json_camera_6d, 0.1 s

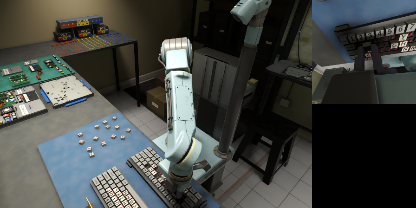R 69 279 647, -1 83 56, -62 -45 65, 15. Camera 1508, 1 -83 -56
{"arm": {"position": [0.069, 0.279, 0.647], "rotation": [-0.787, 0.344, -0.513, -0.617, -0.446, 0.648], "gripper": 0.015}}

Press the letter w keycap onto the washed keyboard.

{"arm": {"position": [0.069, 0.285, 0.651], "rotation": [-0.786, 0.344, -0.513, -0.618, -0.446, 0.648], "gripper": 0.012}}
